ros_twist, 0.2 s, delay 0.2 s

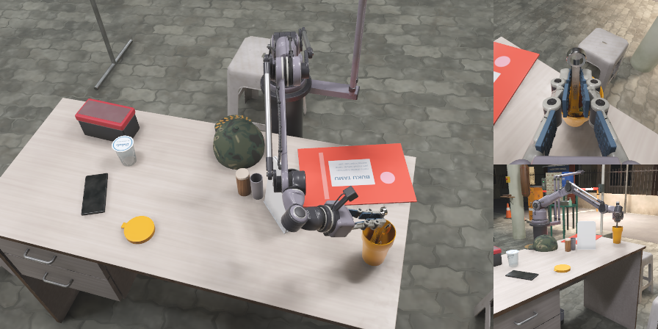R 497 355 182, -50 74 -45, 82 57 2, 12. Camera 1238 332 1228, -61 -25 -76, -29 95 -7

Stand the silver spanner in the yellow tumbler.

twist: {linear: {x: 0.005, y: -0.004, z: -0.049}, angular: {x: 0.00, y: 0.00, z: 0.00}}
gripper: {position: 0.006}
